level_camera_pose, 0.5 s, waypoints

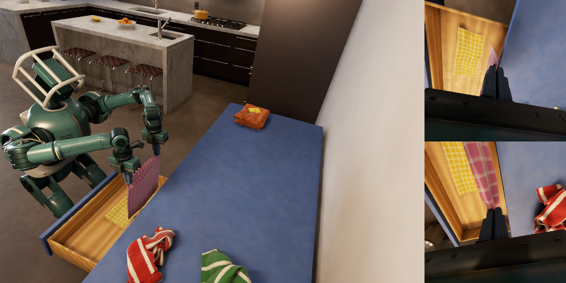R -268 749 744, 6 100 -2, 93 -6 -37, 2. L -190 749 942, 6 100 -1, 93 -7 -36, 2. Base. Camera 1761, 6 57 82, 100 -10 0
R433687436506600498593494463002 L453687485506600499593493464002 B500500500

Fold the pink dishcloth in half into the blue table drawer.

R432700436506600498593494463000 L451700486506600499593494464000
